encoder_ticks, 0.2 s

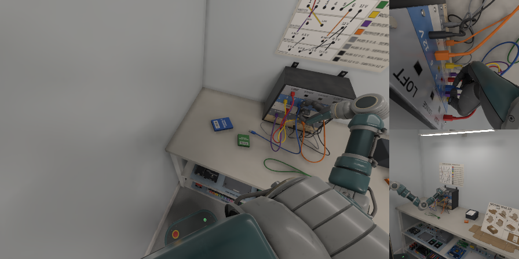R joints -15 45 63 84 72 -92 136, 357 -645 172, 97 9 -21, -22 10 -97, 0, tips 17 36 106, 18 57 109, 7 43 69, -10 41 61, -21 40 55. Torso joints 722. Base. Camera 114 -30 633, 54 -21 -82, -37 -93 0
1880,2564,2760,2998,2865,1003,3600,0,17,36,106,18,57,109,7,43,69,-10,41,61,-21,40,55,722,0,0,2048

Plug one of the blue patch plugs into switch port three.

1893,2577,2746,2975,2865,1011,3595,0,21,61,89,24,32,89,6,43,67,-10,41,58,-21,40,54,722,0,0,2048
